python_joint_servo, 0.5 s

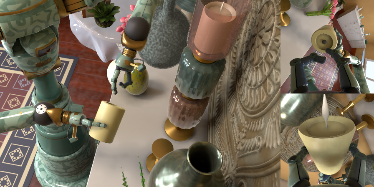R joints 68 40 -78 112 -10 -24 -63, 472 22 200, 70 71 0, -41 41 -82, 62, tips 0 -35 96, 0 37 97. L joints 127 54 -115 108 -59 39 -45, 432 85 263, 41 -65 -64, -16 -74 65, 0, tips 0 2 97, 0 -7 72. Torso joints 596. Camera 820 -163 902, -44 38 -81, 58 81 6
right.servo_j([1.185, 0.706, -1.355, 1.947, -0.169, -0.413, -1.104])
right.gripper.move(0.062)
right.move_thumb(0.000, -0.035, 0.096)
right.move_index(0.000, 0.037, 0.097)
left.servo_j([2.218, 0.936, -2.010, 1.889, -1.029, 0.685, -0.788])
left.gripper.move(0.000)
left.move_thumb(0.000, 0.002, 0.097)
left.move_index(0.000, -0.007, 0.072)
torso.move(0.596)

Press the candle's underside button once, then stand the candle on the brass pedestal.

right.servo_j([1.556, 0.557, -1.715, 1.782, -0.185, -0.471, -1.524])
right.gripper.move(0.047)
right.move_thumb(0.000, 0.003, 0.085)
right.move_index(0.000, -0.016, 0.072)
left.servo_j([2.326, 1.039, -1.986, 1.864, -0.920, 0.853, -0.875])
left.move_thumb(0.000, 0.000, 0.096)
left.move_index(0.000, -0.007, 0.071)
